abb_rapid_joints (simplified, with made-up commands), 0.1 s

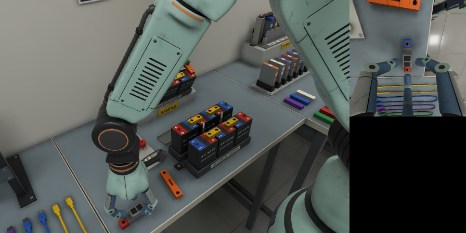R joints -43 27 117 -10 31 -94, 306 296 52, 0 -1 -100, -82 58 0, 39, tips 0 -28 146, 24 14 147, -24 14 147. Torso joints 289. Base. Camera -11 444 584, 59 -52 -62, -67 -74 -1
MoveAbsJ [-42.7,27.4,116.7,-9.5,31.5,-94.1], v10, fine, tool0;
g_MoveTo 39.3;
Set_thumb [0.0,-27.7,146.5];
Set_index [24.3,13.5,146.6];
Set_middle [-23.9,13.7,146.6];
Set_torso [288.7];
Set_base [0.0,0.0,0.0];

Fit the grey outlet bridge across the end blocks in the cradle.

MoveAbsJ [-42.4,29.4,116.8,-10.2,29.3,-93.7], v100, fine, tool0;
g_MoveTo 30.4;
Set_thumb [0.0,-22.6,146.5];
Set_index [19.3,11.5,146.6];
Set_middle [-19.9,11.7,146.6];
